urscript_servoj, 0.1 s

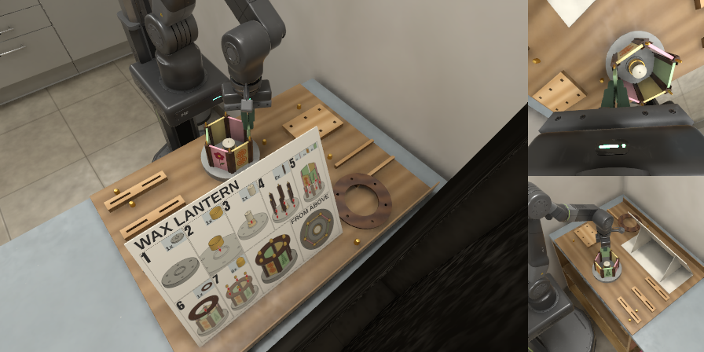R joints -7 25 100 0 55 37, 467 -16 152, 0 0 -100, -50 -87 0, 4. Torso joints 462. Base. Camera 944 -339 760, -44 35 -83, 61 79 1
servoj([-0.1222, 0.4359, 1.7478, 0.0003, 0.9599, 0.6423])
rq_move(246)
set_torso([0.462])
set_base([0.000, 0.000, 0.0000])

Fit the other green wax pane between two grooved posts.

servoj([-0.1223, 0.4807, 1.7728, 0.0001, 0.8888, 0.6424])
rq_move(255)
